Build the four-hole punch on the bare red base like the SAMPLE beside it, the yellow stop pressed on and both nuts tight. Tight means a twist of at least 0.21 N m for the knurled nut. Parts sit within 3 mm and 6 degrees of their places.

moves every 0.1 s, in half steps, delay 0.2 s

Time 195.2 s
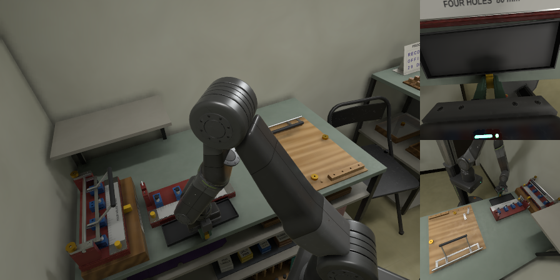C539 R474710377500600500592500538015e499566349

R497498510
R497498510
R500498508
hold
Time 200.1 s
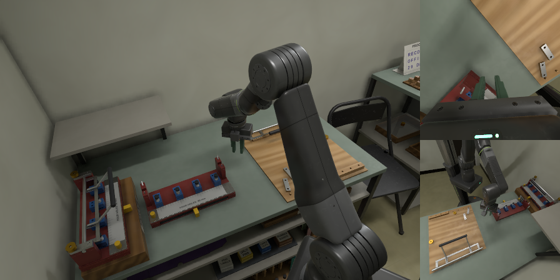C539 R511681454500600500594500465021e530565383

R587498599502550501500
R586500597502548499500
R586500597501546498500
R585504599500542500500
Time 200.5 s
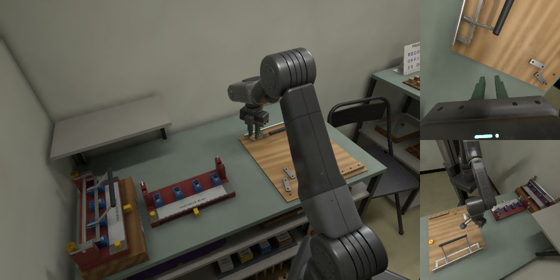C539 R529682475500600500574500433021e538574397

R586510597502538501500
R581524591502534499500
R573540584502530499500
R556556565502518501500
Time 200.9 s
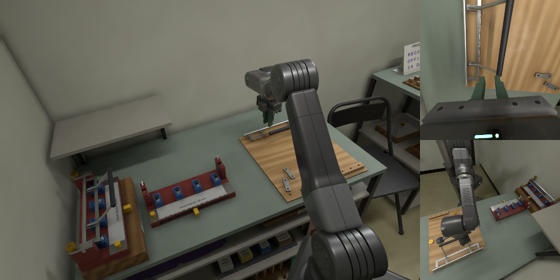C539 R548683497500600499549500413021e546588411

R538562541
R520554518500502500500
R508542507
R502522501
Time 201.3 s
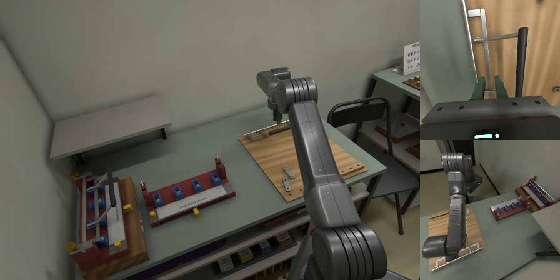C539 R560694511500600500536500407021e552607423

hold
hold
hold
hold
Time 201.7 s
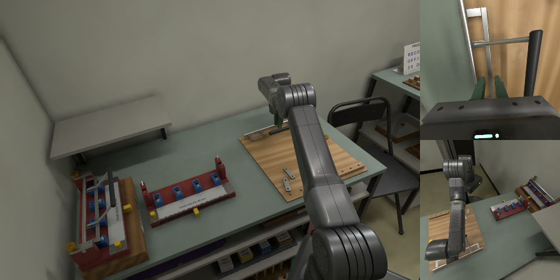C539 R561700513500600499535499407021e552611425

R499498496
hold
R499496496
hold
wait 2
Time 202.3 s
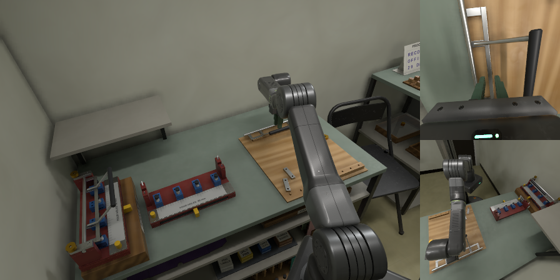C539 R561700512500600499536500407021e552611425

R501508498
R501520498
R501526496
R501524496
R501518498
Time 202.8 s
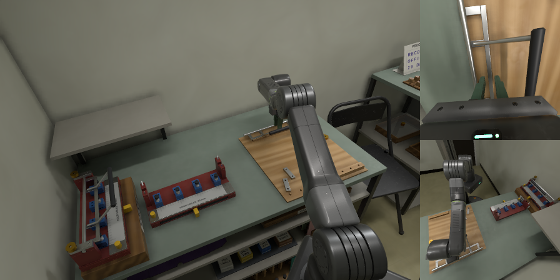C539 R561702512500600499536499407021e552612426

R499514498
R499508498
hold
hold
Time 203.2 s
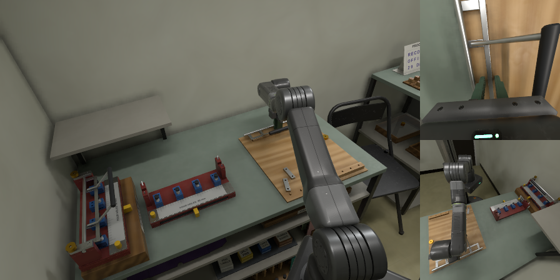C539 R561707512500600499536499407021e552614426

R501496496502500501479
hold
hold
R501498498
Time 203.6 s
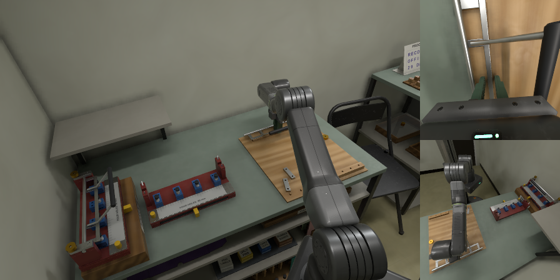C539 R561707512500600500536500407021e552614426

hold
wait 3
R499474498
R495446494
R484416485
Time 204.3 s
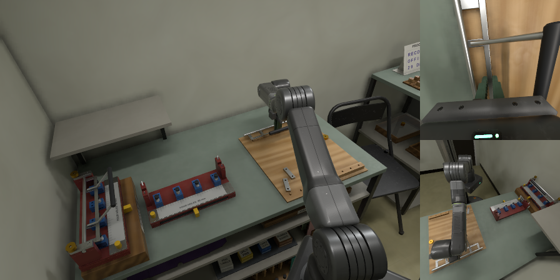C539 R561707512500600500536500407011e552614426

R469400470
R447402449
R428416433
R413438420
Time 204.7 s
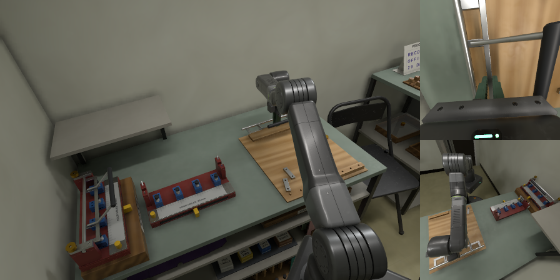C539 R557693509500600500536500407011e550603421

R407454414
R404470411
R402480410
R402488410
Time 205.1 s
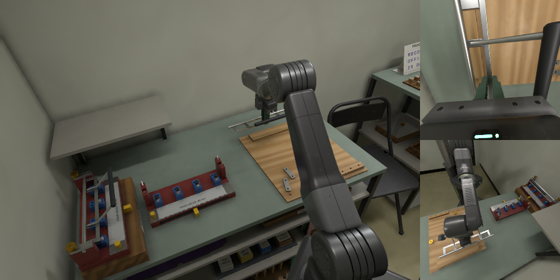C539 R540680493500600500535500406011e542584408

R402490410500498500500
R402492408
R400492408
R400492409
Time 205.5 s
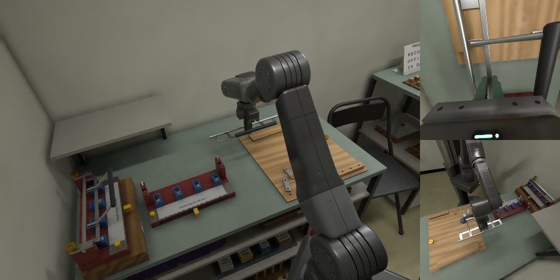C539 R519678475500600500536500407011e533573395

R402492410
R402492410
R402492410
R400492409
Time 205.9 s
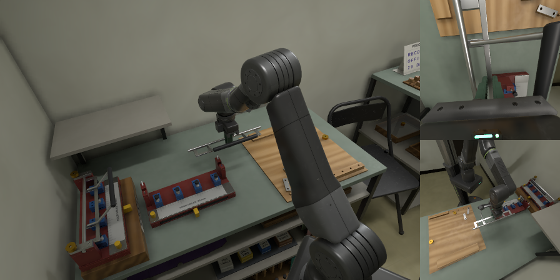C539 R497678455500600500536500407011e524567383

R402494410499498502500
R404496411
R409500414
R421512428
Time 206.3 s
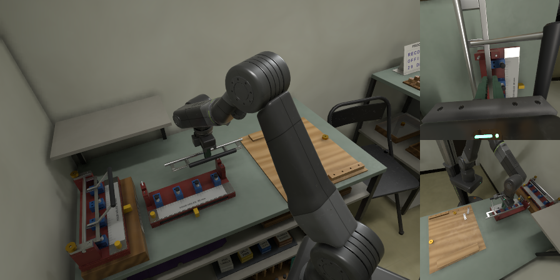C539 R476677436500600500536500407011e515565372

R439526444
R464534466
R484532485
R497518495
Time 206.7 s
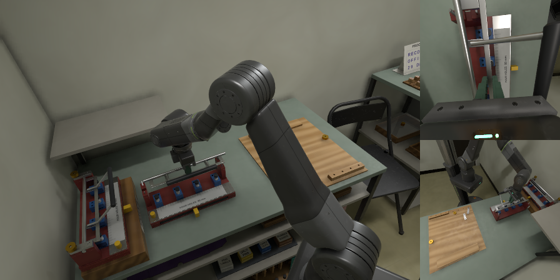C539 R459681421500600500537500407011e507566365

hold
R502494501500500500500
R502494501
hold
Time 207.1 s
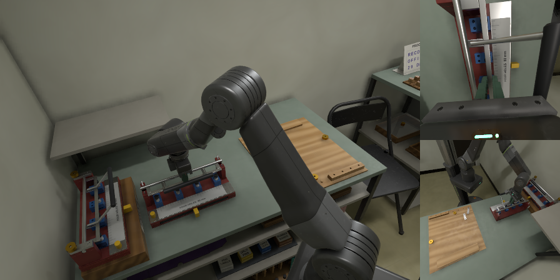C539 R456686419500600500537500407011e504568365

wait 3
R502494501
hold
R502496499
hold
hold
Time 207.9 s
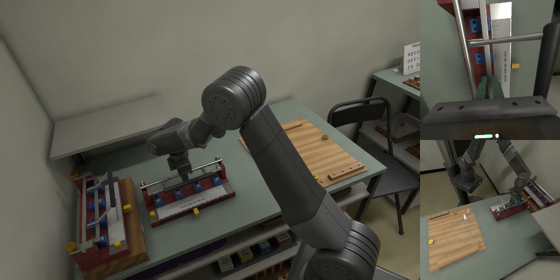C539 R456686419500600499537500407011e504568365

R502496499
R502500499
R502504499
R501504498
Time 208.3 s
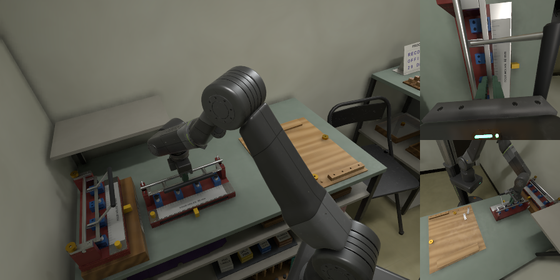C539 R457686419500600499537500407011e504568365

R501504498
R501504498
R502504499
R502504499
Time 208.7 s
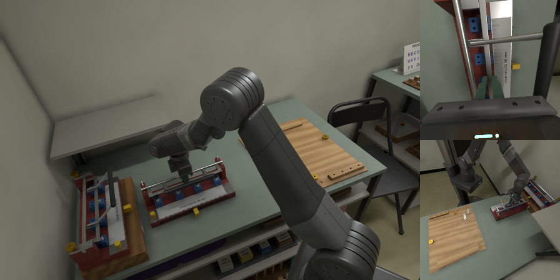C539 R457688419500600499537500407011e503569366

R502506499
R501506498
R501502498
R501498498
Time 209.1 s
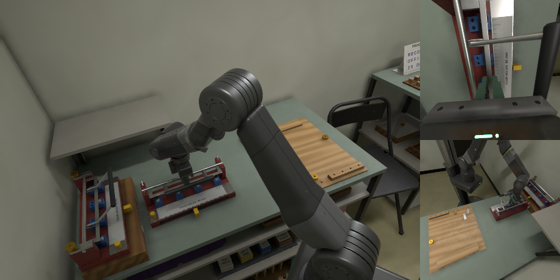C539 R457690419500600500537500407011e503570367

hold
hold
R502500499500500500510
R502500499500500500507
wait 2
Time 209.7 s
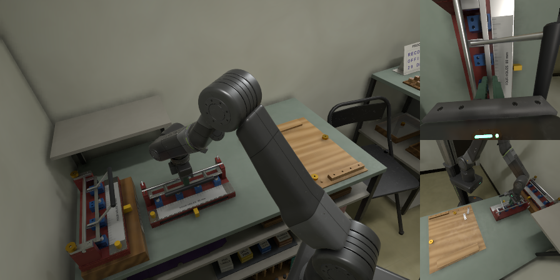C539 R457691419500600500537500407011e502570367

hold
hold
hold
hold
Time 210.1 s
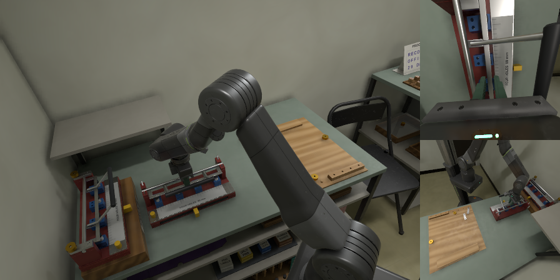C539 R457691419500600500537500407018e502571367

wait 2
R502476499
R508450500
R530432505
R555430510500504500512
R587446518500520500500
